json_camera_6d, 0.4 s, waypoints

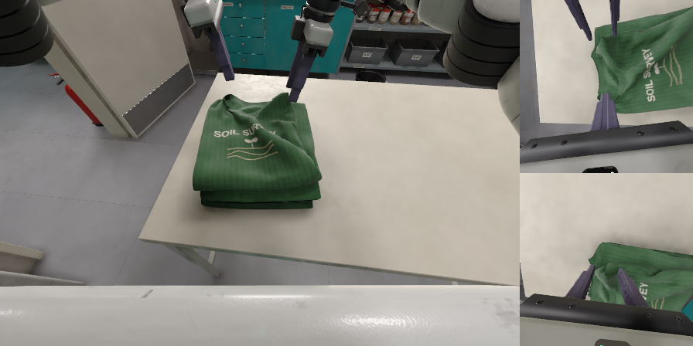R 91 -233 527, -18 57 80, 0 82 -58, 56. L -81 -261 498, 19 51 84, 1 86 -52, 0. Base. Head 0 55. Camera 1224, 0 -57 -82
{"right": {"position": [0.091, -0.233, 0.527], "rotation": [0.984, 0.098, 0.147, 0.004, 0.818, -0.575], "gripper": 0.056}, "left": {"position": [-0.081, -0.261, 0.498], "rotation": [0.981, -0.104, -0.162, 0.005, 0.856, -0.517], "gripper": 0.000}, "base": [0.000, 0.000, 0.000], "head": [-0.001, 0.958]}

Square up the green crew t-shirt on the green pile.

{"right": {"position": [0.091, -0.213, 0.554], "rotation": [0.984, 0.098, 0.147, 0.005, 0.818, -0.575], "gripper": 0.056}, "left": {"position": [-0.082, -0.261, 0.498], "rotation": [0.981, -0.103, -0.162, 0.005, 0.856, -0.517], "gripper": 0.000}, "base": [0.000, 0.000, 0.000], "head": [-0.001, 0.957]}
